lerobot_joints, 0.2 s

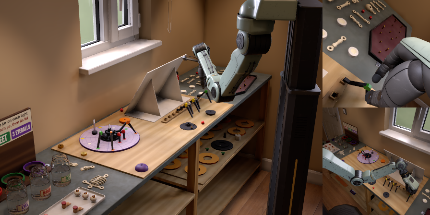R joints 68 35 83 -25 -90 38, 265 -659 119, -1 2 -100, -38 -92 -1, 9, tips 19 36 149, 21 76 150, 8 52 90, -13 48 80. Torso joints 584. Base. Camera 281 1857 979, 9 -92 -37, -100 -10 1
{"j1.pos": 68.2, "j2.pos": 34.7, "j3.pos": 82.9, "j4.pos": -25.2, "j5.pos": -90.2, "j6.pos": 37.6, "grip.pos": 7, "thumb_x.pos": 19.4, "thumb_y.pos": 36.3, "thumb_z.pos": 149.0, "index_x.pos": 20.7, "index_y.pos": 75.8, "index_z.pos": 150.0, "middle_x.pos": 8.2, "middle_y.pos": 52.2, "middle_z.pos": 89.6, "ring_x.pos": -13.4, "ring_y.pos": 48.2, "ring_z.pos": 79.5, "t1.pos": 583.7, "forward.pos": 0.0, "left.pos": 0.0, "turn_left.pos": 0.0}

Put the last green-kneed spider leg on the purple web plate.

{"j1.pos": 69.2, "j2.pos": 35.7, "j3.pos": 80.2, "j4.pos": -25.5, "j5.pos": -88.4, "j6.pos": 39.8, "grip.pos": 8, "thumb_x.pos": 19.6, "thumb_y.pos": 36.6, "thumb_z.pos": 148.5, "index_x.pos": 21.2, "index_y.pos": 75.1, "index_z.pos": 150.0, "middle_x.pos": 7.8, "middle_y.pos": 52.3, "middle_z.pos": 89.2, "ring_x.pos": -13.3, "ring_y.pos": 48.1, "ring_z.pos": 79.6, "t1.pos": 583.7, "forward.pos": 0.0, "left.pos": 0.0, "turn_left.pos": 0.0}
